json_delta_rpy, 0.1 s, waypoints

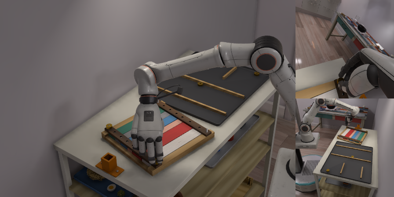R 583 220 70, -3 4 -100, -32 95 4, 7, tips 22 51 177, 34 81 178, 9 79 176, -14 57 93, -30 56 85. Base. Camera 122 1349 1132, 33 -77 -55, -93 -37 -4

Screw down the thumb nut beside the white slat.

{"arm": {"position": {"x": -1.4, "y": -2.3, "z": -8.1}, "rotation": {"roll": -0.6, "pitch": -0.1, "yaw": -20.4}, "grip": 0.07, "thumb": {"thumb_x": -0.8, "thumb_y": 0.2, "thumb_z": 0.0}, "index": {"index_x": -0.2, "index_y": 0.4, "index_z": -0.1}, "middle": {"middle_x": 0.0, "middle_y": 4.0, "middle_z": 5.0}, "ring": {"ring_x": 0.0, "ring_y": 0.0, "ring_z": -0.1}, "little": {"little_x": 0.4, "little_y": 0.0, "little_z": 0.1}}, "base": {"forward": 0.1, "left": -0.4, "turn_left": 0.0}}
